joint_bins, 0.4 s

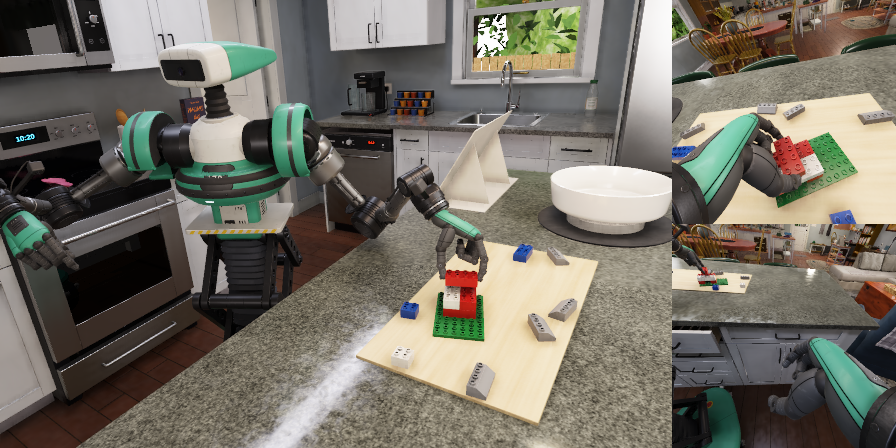R joints 33 55 -11 106 100 -87 -1, 422 -220 1077, -34 36 -87, 74 67 -1, 31, tips 15 15 124, 15 79 125, 7 44 74, -10 40 66, -21 39 60. L joints -9 32 47 119 19 -88 62, 358 599 1007, 41 -6 -91, -15 -99 0, 38, tips 16 -11 125, 13 -82 125, 6 -45 63, -10 -43 56, -22 -42 51. Torso joints 312. Base. Camera 1230 483 1468, -92 -14 -36, -13 99 -7

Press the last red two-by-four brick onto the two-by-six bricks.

128 128 128 128 128 128 128 84 128 128 128 128 128 128 128 128 128 128 128 128 128 128 128 125 124 129 129 128 134 126 59 127 128 128 128 128 128 128 128 128 128 128 128 128 128 128 128 128 128 128
